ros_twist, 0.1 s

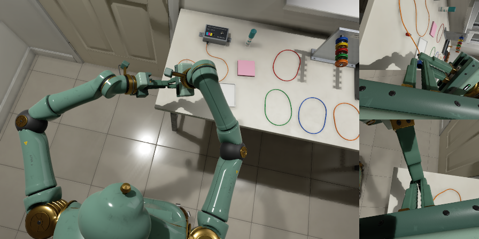R 671 -51 123, 16 55 -82, 92 23 33, 8. L 661 -24 131, 37 -78 -51, 8 -51 85, 11. Camera 302 -137 917, 28 4 -96, 16 -99 1

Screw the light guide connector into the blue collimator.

right_twist: {linear: {x: 0.000, y: -0.001, z: -0.002}, angular: {x: -0.13, y: 0.30, z: 0.21}}
right_gripper: {position: 0.000}
left_twist: {linear: {x: 0.001, y: 0.004, z: -0.004}, angular: {x: 0.73, y: -1.61, z: -1.05}}
left_gripper: {position: 0.000}
